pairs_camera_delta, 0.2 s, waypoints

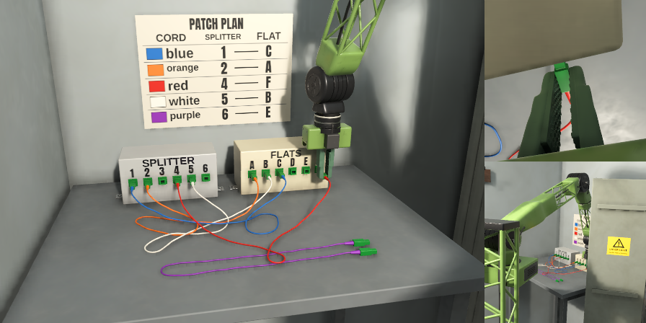R 209 44 1100, 0 95 31, 98 -6 18, 11. Base. Camera 444, -1 -95 -32

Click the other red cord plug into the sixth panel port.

position x=+2 y=-3 z=+1 rotation rx=+0.5 ry=+0.6 rz=-0.3 grip=-11 | base forward=+0 left=+0 turn_left=+0.0
